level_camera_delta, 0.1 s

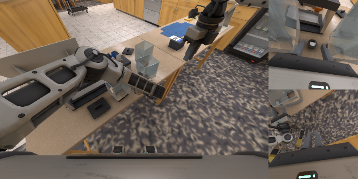R 240 240 348, 0 100 0, 90 0 44, 12. L 2 452 374, -50 53 68, 80 0 60, 55. Base. Head 0 54. Camera 1292, 0 81 58, 100 0 0

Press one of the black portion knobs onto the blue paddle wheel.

R500500500 L493517510500509500500 B500500500
